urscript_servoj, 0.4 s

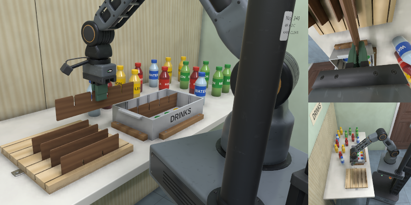R joints -28 30 102 0 48 97, 468 221 134, 0 0 -100, 93 37 0, 2. Torso joints 503. Base. Camera -290 445 388, 83 -45 -33, -47 -88 4
servoj([-0.4950, 0.5266, 1.7759, 0.0049, 0.8358, 1.6870])
rq_move(248)
set_torso([0.503])
set_base([0.000, 0.000, 0.0000])

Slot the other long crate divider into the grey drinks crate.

servoj([-0.2903, 0.4430, 1.9184, -0.0003, 0.7798, 1.4861])
rq_move(254)
set_base([0.000, 0.000, 0.0001])
